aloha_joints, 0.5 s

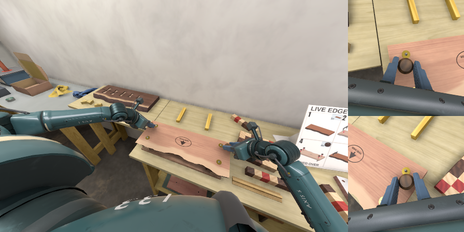R joints 23 28 -31 112 -137 72 -6, 491 -86 119, 45 50 -74, 73 -68 -1, 32. L joints 42 78 -62 114 -122 39 23, 479 324 120, 59 -23 -77, -37 -93 -1, 32. Torso joints 481. Base. Camera 107 32 576, 70 28 -66, 38 -93 0
[0.728, 1.357, -1.090, 1.998, -2.133, 0.673, 0.401, 0.29, 0.406, 0.485, -0.549, 1.947, -2.387, 1.253, -0.099, 0.29, 0.481, 0.000, 0.000, 0.000]

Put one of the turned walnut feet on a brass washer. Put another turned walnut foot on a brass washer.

[0.728, 1.347, -1.091, 1.985, -2.132, 0.672, 0.395, 0.25, 0.413, 0.472, -0.559, 1.928, -2.396, 1.246, -0.101, 0.24, 0.481, 0.000, 0.000, 0.000]
